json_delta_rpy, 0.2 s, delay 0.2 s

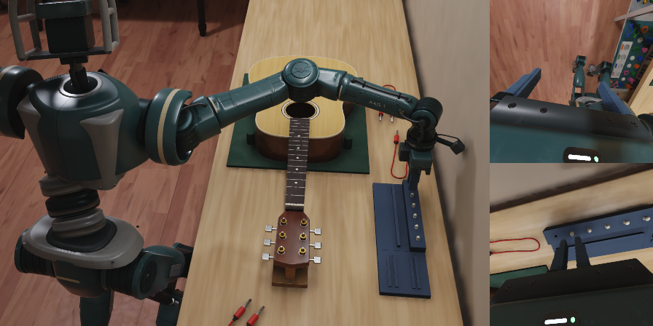R 186 -776 73, 0 0 -100, -98 -18 0, 15. L 307 281 344, 0 0 -100, 0 -100 0, 110. Base. Camera -1027 -720 1119, 73 23 -65, 28 -96 -2

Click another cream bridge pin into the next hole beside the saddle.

{}
